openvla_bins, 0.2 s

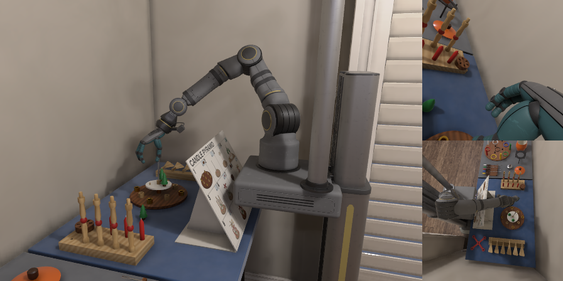R -221 69 1130, -4 97 24, -94 5 -35, 38, tips 13 14 104, 20 65 105, 6 65 105. Base. Camera 537, 0 -97 -25

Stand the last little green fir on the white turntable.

123 168 108 129 116 120 120 128 128 128 128 128 128 128 128 128 128 128 128
